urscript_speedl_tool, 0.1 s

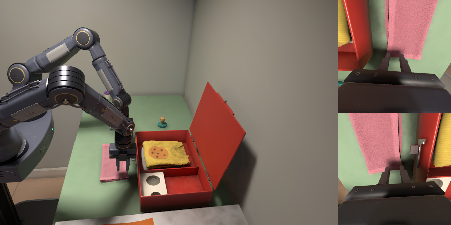R -147 761 788, -3 100 -1, 99 3 17, 28. L -187 761 987, -4 100 -1, -99 -4 -17, 28. Base. Camera 815, 4 51 86, 100 -7 0

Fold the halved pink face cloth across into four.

speedl(in_tool([-0.001, -0.013, -0.016, 0.00, 0.01, 0.31]), a=5) # right
rq_move(189) # right
speedl(in_tool([-0.014, -0.001, -0.031, 0.00, 0.00, 0.00]), a=5) # left
rq_move(191) # left
set_base([0.000, 0.000, 0.00])
